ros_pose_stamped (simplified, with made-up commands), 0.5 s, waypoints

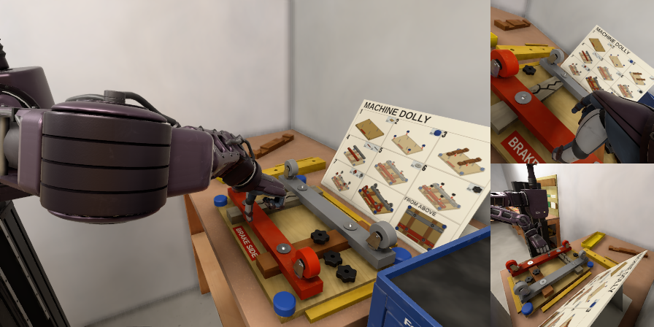R 492 -166 86, 0 12 -99, 99 15 2, 42, tips 13 2 104, 13 77 106, 5 36 62, -8 34 54, -19 34 49. Base. Camera 286 -645 435, 30 86 -41, 93 -36 -7
pose: {position: {x: 0.4917, y: -0.1658, z: 0.0859}, orientation: {x: -0.649, y: -0.758, z: -0.045, w: 0.036}}
gripper: {position: 0.0424}
thumb: {thumb_x: 0.0127, thumb_y: 0.0016, thumb_z: 0.1044}
index: {index_x: 0.0130, index_y: 0.0768, index_z: 0.1057}
middle: {middle_x: 0.0054, middle_y: 0.0364, middle_z: 0.0623}
ring: {ring_x: -0.0084, ring_y: 0.0336, ring_z: 0.0544}
little: {little_x: -0.0186, little_y: 0.0338, little_z: 0.0489}
base: {forward: 0.0000, left: 0.0000, turn_left: 0.000}

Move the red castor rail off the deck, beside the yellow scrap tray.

pose: {position: {x: 0.4878, y: -0.1612, z: 0.0785}, orientation: {x: -0.648, y: -0.759, z: -0.047, w: 0.039}}
gripper: {position: 0.0436}
thumb: {thumb_x: 0.0127, thumb_y: 0.0002, thumb_z: 0.1044}
index: {index_x: 0.0135, index_y: 0.0788, index_z: 0.1057}
middle: {middle_x: 0.0049, middle_y: 0.0369, middle_z: 0.0674}
ring: {ring_x: -0.0084, ring_y: 0.0330, ring_z: 0.0574}
little: {little_x: -0.0176, little_y: 0.0328, little_z: 0.0498}
base: {forward: 0.0001, left: -0.0001, turn_left: 0.000}
